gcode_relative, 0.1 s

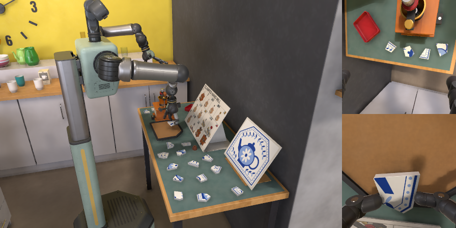R 481 0 59, 3 0 -100, -5 100 0, 38, tips 0 -30 130, 23 91 139, 0 26 131, -23 91 138. L 493 357 325, 28 -21 -94, -93 16 -32, 126, tips 0 76 145, 23 -103 129, 0 -74 147, -23 -103 129. Base. Camera -146 -1482 903, 34 83 -44, 92 -39 -3

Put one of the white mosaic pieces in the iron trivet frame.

T1 G91 G1 X-0.5 Y-0.1 Z-4.4 A0.0 B0.0 C0.0 S23.4
